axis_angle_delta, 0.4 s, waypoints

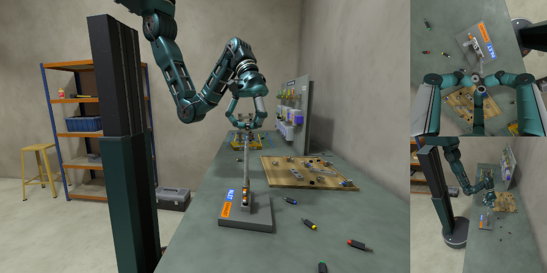R 423 -191 243, 1 -3 -100, -53 85 -3, 20, tips 0 -18 136, 17 10 136, -16 9 136. Base. Camera 422 -765 342, -22 95 -20, 97 22 -3

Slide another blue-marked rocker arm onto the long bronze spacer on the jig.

position: -0.2 -0.4 -3.6; rotation: -0.65 -0.29 0.70 0.7; gripper: 1.8; thumb: 0.0 0.1 0.0; index: -0.2 -0.1 -0.1; middle: 0.1 -0.1 -0.1
base: 0.0 0.0 0.0
